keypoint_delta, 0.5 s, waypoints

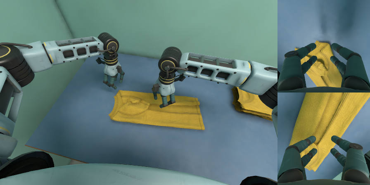R 110 479 276, 3 99 -11, 40 -11 -91, 36, tips 18 -26 131, 19 26 131, -19 26 131, -19 -25 131. L -128 497 395, -3 99 -11, 47 11 87, 35, tips 19 26 131, 19 -26 131, -19 -25 131, -19 25 131. Base. Head 6 56. Camera 588, 0 83 56, 100 0 0

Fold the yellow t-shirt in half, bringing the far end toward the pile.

R399505439466495511518507540t500500500i500500500m500500500r500500500 L511516494534496505479509549t500500500i500500500m500500500r500500500 B500500500
